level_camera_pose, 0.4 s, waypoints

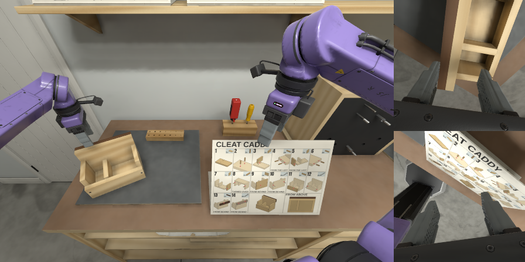R 190 276 290, 0 100 0, 70 0 71, 64. L -417 429 422, 0 100 0, 44 0 -90, 58. Base. Head -15 43. Camera 655, 0 68 73, 100 0 0
R548569322500600500570500571064 L396607355500600500544500410058 B500500500 E500500

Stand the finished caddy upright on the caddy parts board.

R547569322500600500570500571064 L392604350500600499544499410058 E501501
